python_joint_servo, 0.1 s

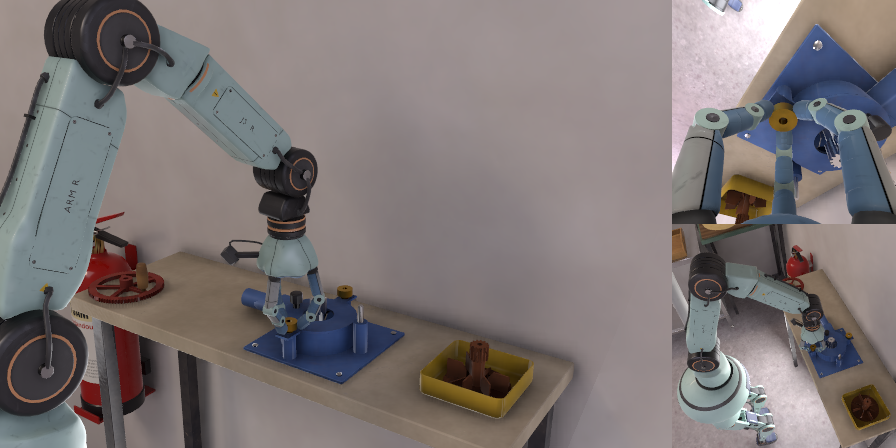R joints 9 11 115 1 47 -16, 404 -68 70, 0 0 -100, 99 10 0, 22, tips 0 -20 146, 16 10 146, -16 9 146. Torso joints 296. Base. Camera -453 -739 606, 78 53 -32, 56 -83 0
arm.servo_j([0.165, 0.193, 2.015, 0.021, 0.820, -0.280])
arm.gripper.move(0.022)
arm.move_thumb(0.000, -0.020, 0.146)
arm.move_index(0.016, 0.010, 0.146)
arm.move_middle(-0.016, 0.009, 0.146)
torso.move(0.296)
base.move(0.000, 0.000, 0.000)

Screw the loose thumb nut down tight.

arm.servo_j([0.165, 0.192, 2.017, 0.020, 0.822, 0.225])
arm.gripper.move(0.007)
arm.move_thumb(0.000, -0.008, 0.140)
arm.move_index(-0.002, -0.001, 0.135)
arm.move_middle(0.001, 0.000, 0.136)
